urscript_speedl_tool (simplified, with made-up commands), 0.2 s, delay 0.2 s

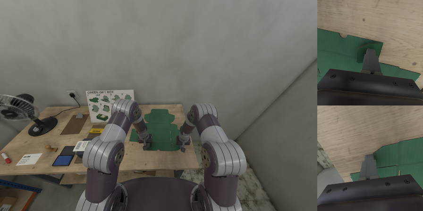R 175 802 378, 0 100 -1, -100 0 3, 0. L -82 784 383, 12 99 -1, -99 12 3, 0. Base. Camera 814, 0 69 73, 100 0 0

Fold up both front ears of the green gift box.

right: speedl(in_tool([0.002, 0.000, -0.001, 0.00, 0.00, 0.00]), a=5)
right: rq_move(254)
left: speedl(in_tool([0.003, 0.004, 0.039, 0.10, -0.01, 0.00]), a=5)
left: rq_move(254)
set_base([0.000, 0.000, 0.00])
